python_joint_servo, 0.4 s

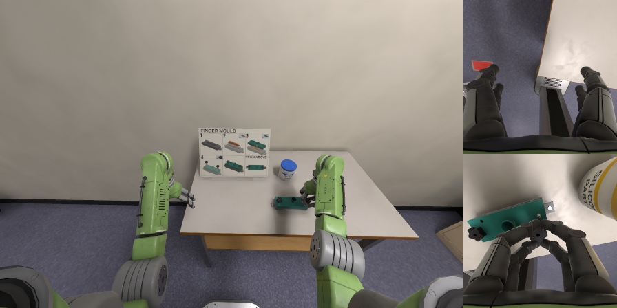R joints 21 0 73 29 135 127 -142, 528 -365 78, 0 0 -100, -25 -97 0, 0, tips 19 -6 146, 18 8 146, -18 6 146, -18 -5 146. L joints 8 -23 86 53 111 158 -158, 467 251 139, 0 0 -100, 16 -99 0, 126, tips 18 74 147, 18 -74 147, -18 -74 147, -18 74 147. Torso joints 750. Base. Camera 117 1 754, 74 1 -67, 2 -100 0
right.servo_j([0.358, -0.004, 1.274, 0.510, 2.351, 2.224, -2.471])
right.gripper.move(0.000)
right.move_thumb(0.019, -0.006, 0.146)
right.move_index(0.018, 0.008, 0.146)
right.move_middle(-0.018, 0.006, 0.146)
right.move_ring(-0.018, -0.005, 0.146)
left.servo_j([0.137, -0.409, 1.508, 0.933, 1.939, 2.758, -2.750])
left.gripper.move(0.126)
left.move_thumb(0.018, 0.074, 0.147)
left.move_index(0.018, -0.074, 0.147)
left.move_middle(-0.018, -0.074, 0.147)
left.move_ring(-0.018, 0.074, 0.147)
torso.move(0.750)
base.move(0.000, 0.000, 0.000)

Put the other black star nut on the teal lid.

right.servo_j([0.356, 0.114, 1.167, 0.471, 2.381, 2.176, -2.439])
right.move_thumb(0.018, 0.000, 0.143)
right.move_index(0.019, -0.002, 0.142)
right.move_middle(-0.017, -0.005, 0.141)
right.move_ring(-0.017, 0.008, 0.140)
left.servo_j([0.138, -0.412, 1.509, 0.935, 1.938, 2.759, -2.751])
